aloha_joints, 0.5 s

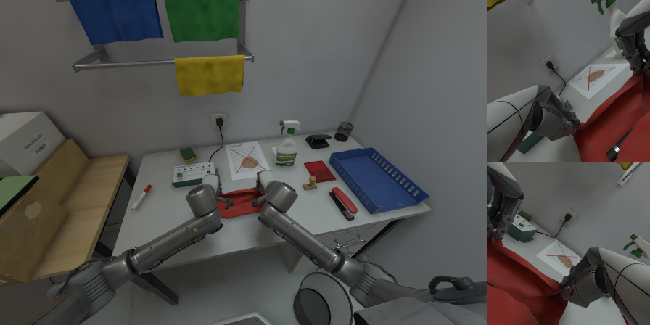R joints 10 24 -34 112 -13 -64 48, 613 -190 789, 33 0 -95, 95 0 33, 0, tips 17 42 135, 26 53 135, 4 53 136, -11 51 132. L joints 33 22 -61 102 -8 -71 67, 627 2 790, 26 -5 -96, -95 16 -26, 0, tips 18 -45 135, 30 -54 136, 4 -51 135, -12 -51 131. Torso joints 708. Base. Head -11 43. Camera 136 -17 1411, 72 -14 -68, -20 -98 0
[0.575, 0.379, -1.058, 1.786, -0.135, -1.248, 1.166, 0.00, 0.018, -0.045, 0.135, 0.030, -0.054, 0.136, 0.004, -0.051, 0.135, -0.012, -0.051, 0.131, 0.183, 0.424, -0.597, 1.958, -0.227, -1.122, 0.841, 0.00, 0.017, 0.042, 0.135, 0.026, 0.053, 0.135, 0.004, 0.053, 0.136, -0.011, 0.051, 0.132, 0.708, 0.000, 0.000, 0.000, -0.200, 0.749]

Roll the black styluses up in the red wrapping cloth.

[0.664, 0.366, -1.000, 1.878, 0.180, -1.509, 1.078, 0.00, 0.022, -0.078, 0.119, 0.020, -0.037, 0.128, 0.005, -0.042, 0.130, -0.012, -0.052, 0.131, 0.324, 0.445, -0.555, 2.039, 0.112, -1.511, 0.755, 0.00, 0.021, 0.073, 0.121, 0.020, 0.036, 0.128, 0.006, 0.043, 0.130, -0.011, 0.051, 0.132, 0.708, 0.000, 0.000, 0.000, -0.200, 0.749]
